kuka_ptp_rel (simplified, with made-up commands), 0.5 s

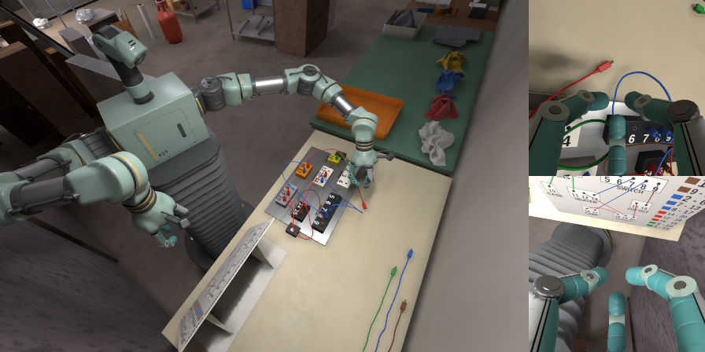R joints 126 30 -104 105 -93 106 -53, 437 -120 400, 0 0 -100, 0 -100 0, 23, tips 0 -19 146, 17 9 147, -17 10 147. L joints 80 71 -95 70 -90 61 -47, 552 541 132, 40 -19 -90, 82 -35 44, 20, tips 0 18 147, 15 -9 146, -16 -9 147. Torso joints 440. Base. Camera 806 -26 947, -53 28 -80, 58 81 -10

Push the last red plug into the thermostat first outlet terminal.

R: PTP_REL {A1 0.02, A2 0.08, A3 0.01, A4 0.09, A5 0.00, A6 -0.01, A7 0.02}
R: GRIP(22.7)
L: PTP_REL {A1 -19.11, A2 -3.24, A3 11.75, A4 -7.50, A5 22.52, A6 -15.28, A7 -17.40}
L: GRIP(20.0)
